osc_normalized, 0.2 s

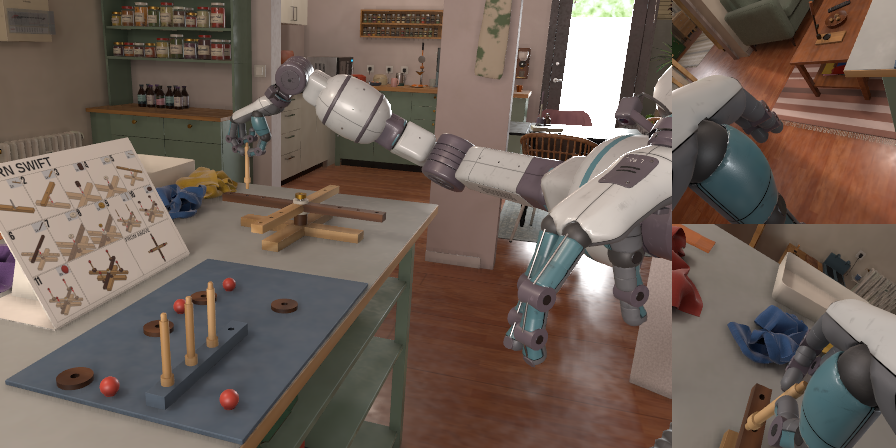R 525 -1024 1043, 5 -6 -100, 57 -82 7, 0, tips 25 44 133, 27 71 135, 9 55 78. L 585 138 1089, 0 0 -100, -100 0 0, 119, tips 21 14 152, 30 -130 154, 6 -130 154. Base. Camera 1025 494 1331, -43 -86 -28, -90 44 3

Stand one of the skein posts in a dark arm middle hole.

[-0.026, -0.061, -0.082, 0.000, 0.000, 0.000, 1.00, 0.000, 0.000, 0.000, 0.000, 0.000, 0.000, 0.000, 0.000, 0.000, 0.000, 0.000, 0.000, 0.000, 0.000, 0.000, -1.00, 0.000, 0.000, 0.000, 0.000, 0.000, 0.000, 0.000, 0.000, 0.000, 0.000, 0.000, 0.000]
